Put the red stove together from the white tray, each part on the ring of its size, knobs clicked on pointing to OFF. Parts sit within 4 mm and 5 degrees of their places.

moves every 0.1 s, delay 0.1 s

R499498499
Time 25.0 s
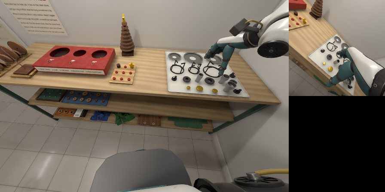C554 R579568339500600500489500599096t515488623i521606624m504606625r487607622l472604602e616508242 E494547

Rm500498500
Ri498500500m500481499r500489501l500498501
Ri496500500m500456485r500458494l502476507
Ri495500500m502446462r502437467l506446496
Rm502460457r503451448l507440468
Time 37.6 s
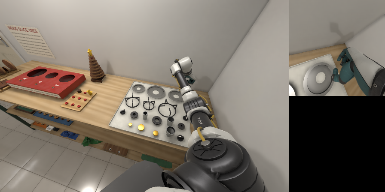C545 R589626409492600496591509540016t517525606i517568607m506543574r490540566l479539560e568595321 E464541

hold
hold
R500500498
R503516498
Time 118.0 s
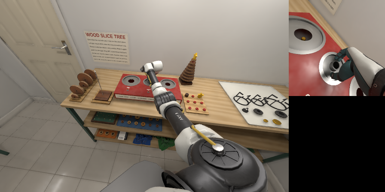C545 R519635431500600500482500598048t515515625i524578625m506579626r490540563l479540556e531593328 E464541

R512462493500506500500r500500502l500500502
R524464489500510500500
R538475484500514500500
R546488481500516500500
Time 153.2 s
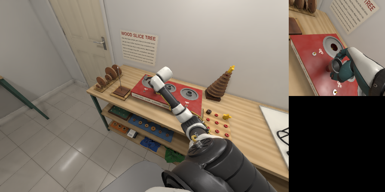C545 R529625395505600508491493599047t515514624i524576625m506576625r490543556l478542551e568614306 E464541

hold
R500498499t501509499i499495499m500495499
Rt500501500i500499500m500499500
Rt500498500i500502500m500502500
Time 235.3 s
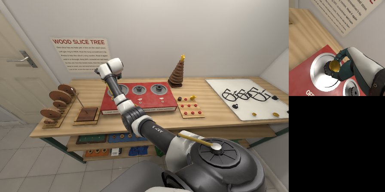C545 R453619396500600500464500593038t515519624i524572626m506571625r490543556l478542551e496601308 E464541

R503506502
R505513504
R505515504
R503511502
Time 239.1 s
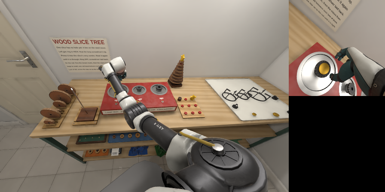C545 R460620403500600500481500598057t515511625i524583625m506583625r490540566l479539559e497598312 E464541

hold
B499497497
B497492490
B495487483
B493481476
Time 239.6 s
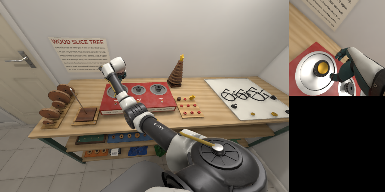C545 R460620403501600500480500598057t515511625i524583625m506583625r490540566l479539559e499598312 E464541

B491475469
B489471463
B487467456
B485462451
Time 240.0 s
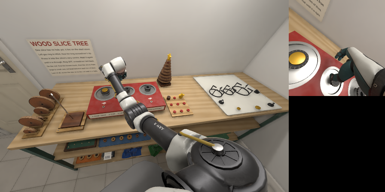C545 R460620403500600500480500598057t515511625i524583625m506583625r490540566l479539559e498598312 E464541

B484459447
B482456442
B481453438
B480451436
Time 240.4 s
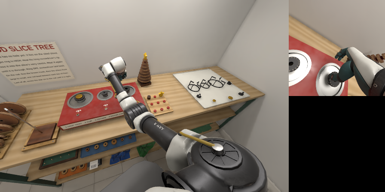C545 R460620403500600500480500598057t515511625i524583625m506583625r490540566l479539559e498598311 E464541

B479450434
B479449434
B479449433
B479449434
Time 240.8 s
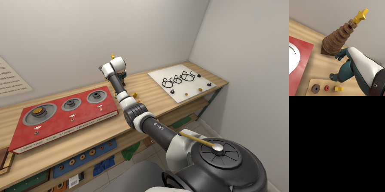C545 R460620403500600500480500598057t515511625i524583625m506583625r490540566l479539559e498599311 E464541

B479450435
B480452437
B481455440
B483457443
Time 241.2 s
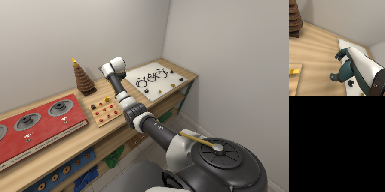C545 R459620403500600500480500598057t515511625i524583625m506583625r490540566l479539559e497598311 E464541

B484459448
B486464453
B487468458
B490473464
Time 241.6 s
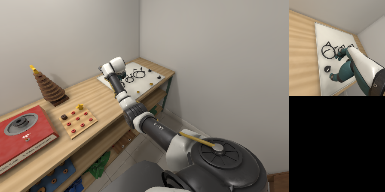C545 R459620403500600500480500598057t515511625i524583625m506583625r490540566l479539559e497598311 E464541

B492477471
B494482478
B496489486
B498495493
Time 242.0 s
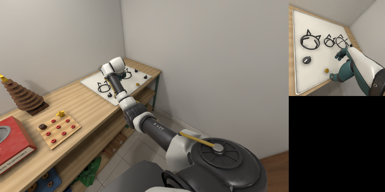C545 R459620403500600500480500598057t515511625i524583625m506583625r490540566l479539559e498598312 E464541

hold
hold
hold
hold
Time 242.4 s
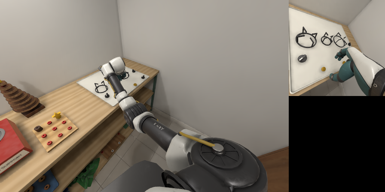C545 R459620403500600500480500598057t515511625i524583625m506583625r490540566l479539559e497598312 E464541

hold
hold
hold
R499501498t500501500i500499500m500499500
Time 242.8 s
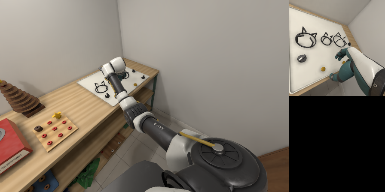C545 R460620403500600500480500598057t515511625i524583625m506583625r490540566l479539559e497598312 E464541

R499516499t500506500i500493500m500493500
R498535499t500505500i500498500m500498500
R498550499i500496500m500496500
R498554499501499500500t500504500i500495500m500495500
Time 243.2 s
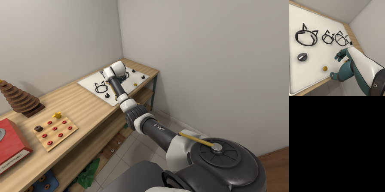C545 R459626404500600500480500598049t515515625i524579626m506578625r490540566l479539559e498600311 E464541

R498549498t500504500m500495500
R499540498t500504500i500496500m500496500
R499528498m500499500
R500518499t500507499i500496499m500497499r500500498l500501499
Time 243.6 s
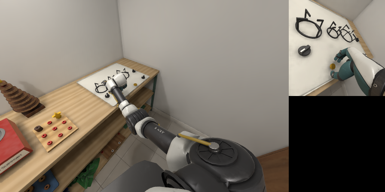C545 R459647403501600500480500598039t515519625i524573626m506573625r490540566l479539559e500605308 E464541

R500508499t500502500i500498500m500499500r499500500l500501500
Ri500501500r500500501l500500501
Rt500498500
Ri500501500m500501500
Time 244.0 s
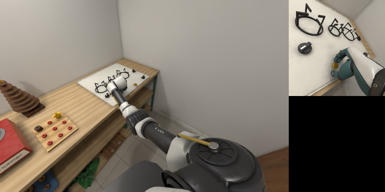C545 R459651404500600500480500598036t515522624i524573625m506572625r490540566l479539560e500605308 E464541

Rt500499500
Rt500505500i500495500m500495500
Rm500496500
Ri500495500m500495500
Rt500504500i500495500m500495500
Rt500504500i500495500
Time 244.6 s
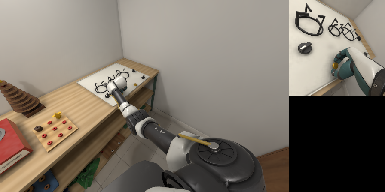C545 R459651404500600500480500598028t515526624i524568625m506568625r490540566l479539560e500605308 E464541

Rt500504500i500495500m500495500
Rt499504500i500495500m500495500
Rt499501500i500495500m500495500
Ri500499500m500499500
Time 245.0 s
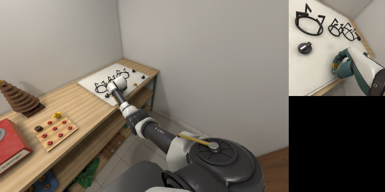C545 R459651404500600500480500598019t515529625i524562626m506563625r490540566l479539560e500605308 E464541

Rt501506498i499498499m500498499r500500499l500500499
Rt501511497i499497499m500497498r500500497l500500497
Rt501513496i499495498m500495497l501500497
Rt501511497r500500497l501501497
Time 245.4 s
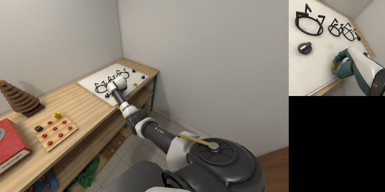C545 R459651404500600500480500598017t515530624i524561626m506562626r490540565l478539559e500605308 E464541

Rt501511497i499494498m500494498r500500497l501501497
R500493498r500500497
R500484498r500500497l500500498
R500470499
